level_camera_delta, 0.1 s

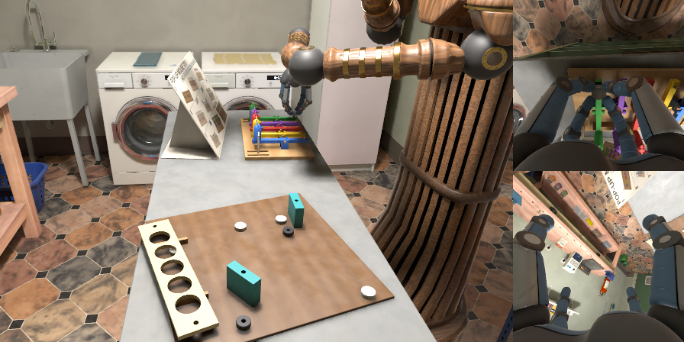R -201 -3 1275, -55 82 -17, 26 -3 -97, 195, tips 0 -110 179, 109 0 179, 0 109 179, -109 0 179. L 167 530 1556, 0 100 0, 76 0 -65, 25, tips 0 23 177, 22 0 177, 0 -21 177, -23 1 177. Base. Camera 611, 1 46 89, 100 -3 0

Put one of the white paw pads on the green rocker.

R500500500500500500500m500500500r500500500 L500511500500500500485t500495498i492500496m500508496r508500496 B500500500
